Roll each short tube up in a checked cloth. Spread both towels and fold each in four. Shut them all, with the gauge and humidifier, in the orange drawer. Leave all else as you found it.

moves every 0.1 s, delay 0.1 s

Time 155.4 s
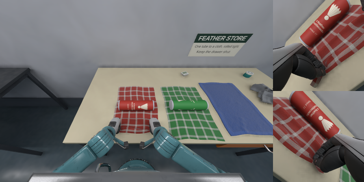C549 R525639297500600503500497600000t515546620i520553623m504554623e587609236 L475638297501600503500503400000t515461625i521452625m504452626e416609230 E500549

R500503500 Lt501490496i499505498m500503498
Rm500495498 Lt502480492i499512495m501506496
Lt504472487i498518492m501509495
Lt504472487m501509495
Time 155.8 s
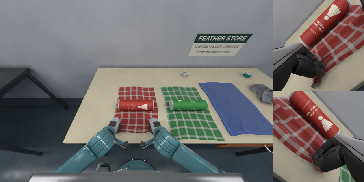C549 R525639297500600503500497600000t515546620i521553624m505554623e587609236 L475638297501600502500502400000t514459625i522452625m504454625e416609230 E500549

R500502500i499487495m500495498 L499502500
R500499500t502515494 L499500500500500501500
R500495500 L499496501i498515492
R500490502i497487494m500494497 L500490502
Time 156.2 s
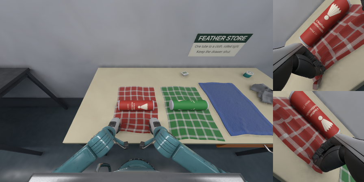C549 R525638297500600502500498600000t515546621i523552624m504553624e586609235 L475638297500600502500502400000t512455624i521454624m502454625e416609230 E500549

R500485504t503514494m500495498 L501486504
R499482505501500500500i497486494 L501484506501500500500
R500482507 L500483508
R500482509502500500500t501492504i501499501m500501502 L500483509502500500500
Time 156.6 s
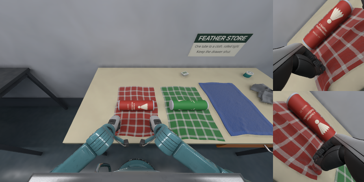C549 R525633298500600503500497600000t514549620i520554625m504551623e585609238 L475633299500600503500503400000t512454623i521453624m502454625e418610232 E500549

R500489506t502493503i502498500m500503502 L500489506t503502501i500497501m502496500
Rt503504499i501492497m501498500
R500500500t503516493i500485493m501494497
R500500500t503519491i499485493m501493496 L500500500t502494498i499505498m500501499
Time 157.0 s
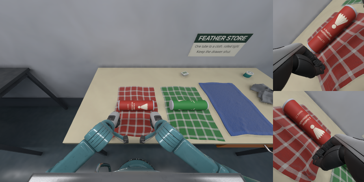C549 R525628301500600505500495600000t514544623i520553625m504552625e583610240 L475628301500600505500505400000t513456624i522449626m504451625e419610235 E500549

Rt502511496i499491496m500496498 Lt501496498i500503498m500501499
Rt501501499i499497499m499499500 Lt501499499i500501499m499500500
Rt501496501i501500500m499501501
Lt501499499i500502500
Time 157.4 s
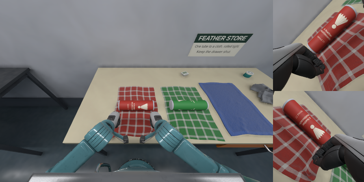C549 R525628301500600505500495600000t514546622i521553625m504551625e583610241 L475628301500600505500505400000t514456623i522449625m504450625e419610235 E500549

R500501499t501496500i500501500m500502500 L501501499t501501500i500501500m500498500
R499502499499500500500t500495501i500502500m500503500 L501502499499500500500t501503500i500498500m500497500
R498503499498500500500t500488501i500509500m500510500 L502502499498500500500t500511501i501490501m500491501
R498503499497500500500t500494501i500505500m500505500 L502503499497500500500t501505500i501495500m500496500
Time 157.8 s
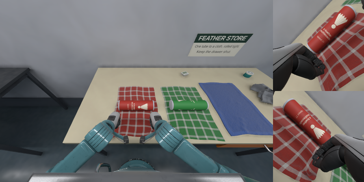C549 R525628301500600504500496600000t515541623i521554625m504553625e583610240 L475628301500600504500504400000t513457623i522449626m503448625e420610235 E500549

R498504499497500500500t500492501i500508501m500508501 L502503498497500500500t500508500i500493500m501493500
R498504499497500500500t500497500i500503500m500503500 L502503499497500500500t501503501i499498500m501497500
R499504499t501492500i500508500m500508500 L501504499t501507501i499493500m500493500
R500504499t501499501i500501500m500502500 L500504499t501503500i499497500m500497500
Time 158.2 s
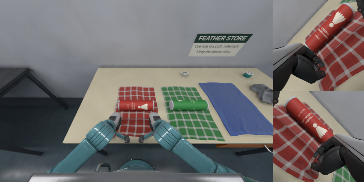C549 R524630300500600500500500600016t514532624i521563626m504562625e582610241 L476630300500600500500500400010t514466624i522441626m504441625e421610236 E500549

R500504499t501494500i500505500m500506500 L500504499t500507500i499493500m500493500
R500504499t500498500i500501500m500502500 L501504499t500501500i499499500m500499500
R500505500t500493500i500507500m500507500 L500505499t500505500i500495499m500494500
R500505500t500498500i500502500m500501500 L500505499t501501500i500499499m500499500
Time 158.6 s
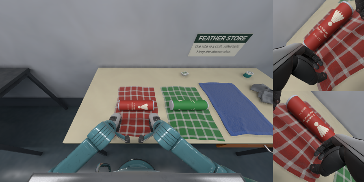C549 R524631300500600499500501600026t515526624i521567625m504567625e582610240 L476631300500600500500500400022t515472624i521435626m504435625e421610235 E500549

R500505499t500494500i500506500m500506500 L500505500t500507500i500493500m500493500
R500504499t500498500i500501500m500501500 L500504500t500502500i500498500m500498500
R500504500t500493500i500506500m500506500 L500504500t500507500i500494500m500494500
R500504500t500498500i500501500m501501500 L500504500t500502500i500499500m500499500
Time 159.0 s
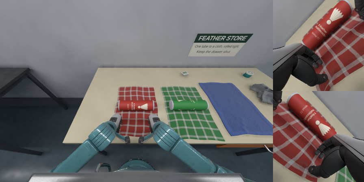C549 R524633299500600499500501600036t515522624i522572626m504572625e583610239 L476633299500600500500500400031t515476624i521430625m504430625e420610234 E500549

R500503500t500494500i500506500m501506500 L500503500t500507500i500493500m500494500
R500502500t500495500i500506500m500506500 L500502500t500508500i500492500m500492500
Rt500495500
Li500496500
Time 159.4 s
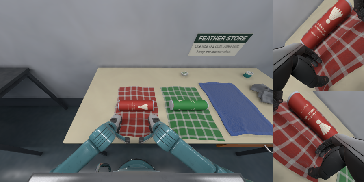C549 R524635299500600499500501600047t515516624i522578626m504578625e583610239 L476635299500600500500500400043t515482624i521424625m504424625e420610234 E500549

hold
hold
R500503500 L500503500
R500505500 L500505500499500499500
R501505500 L500506500
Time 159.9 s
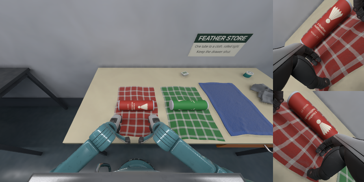C549 R524635299500600499500501600052t515513624i522580626m504581625e583610238 L476635299500600500500500400051t515486624i521420625m504420625e420610233 E500549

R501505500 L499505500
R500503500499500500500
hold
R500500500
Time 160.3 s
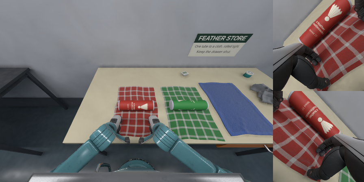C549 R524637299500600499500501600052t515513624i522580626m504581625e583610238 L476637299501600499500499400051t515486624i521420625m504420625e420610233 E500549

hold
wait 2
L500501500
R500502500 L500502500
L500503500
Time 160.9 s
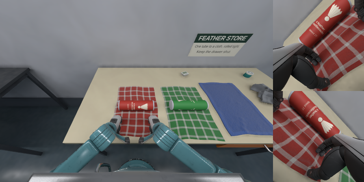C549 R524637299500600499500501600052t515513624i522580626m504581625e583610238 L476637299501600499500499400051t515486624i521420625m504420625e420610233 E500549

R500502500 L500504500
L500504499
R500502500 L500504499
R500502500
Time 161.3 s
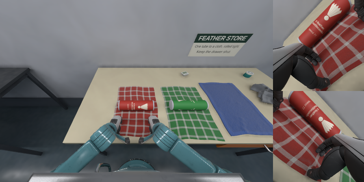C549 R524638299500600499500501600052t515513624i522580626m504581625e584610238 L476638300501600499500499400051t515486624i521420625m504420625e419610232 E500549

R500503500 Lm501499500
hold
R500503500
Ri499500500 L500502500t501501500
Lm500500501
Rm501500500 L500503500
hold
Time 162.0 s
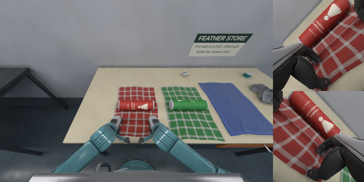C549 R524638300500600499500501600052t515513624i521580625m504580625e584610237 L476638300501600500500500400052t515487624i521420625m504420625e419610232 E500549

Rt501500500 Lm500499501
Rm500501501
hold
R501504499500500500500i501500500
R500504499501500500500 L500503499500500500500
R500503499
hold
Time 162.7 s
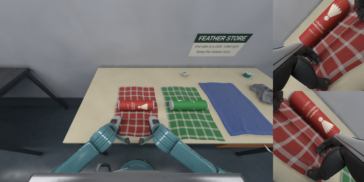C549 R524638300500600501500499600052t515513624i521580625m504580625e584610237 L476638300501600500500501400052t515487624i521420625m504420625e419610232 E500549

Lt500500501
L500504500m499499501
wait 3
Rt500503500i500498500m500499500 Lt500497499i500502500m500501500
R500504500t500509499i499494499m500497499 L500504500t501490498i500506499m500504499
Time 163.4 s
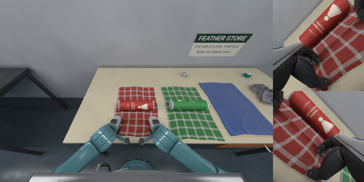C549 R524638299500600501500499600052t515513624i522580625m504580625e584610237 L476638300501600500500500400051t515487625i521420625m504420625e419610232 E500549

Rt501515498i499491499m500495499 L500503500t501483498i500511499m501506499
R501503501t501514498i500492499m500495499 Lt501485498i500510499m500507499
Rt501513498i500492499m500494499 L500503500m500506500
Rt500505500i500495500m500495500 Lt500498500i500504500m500505500
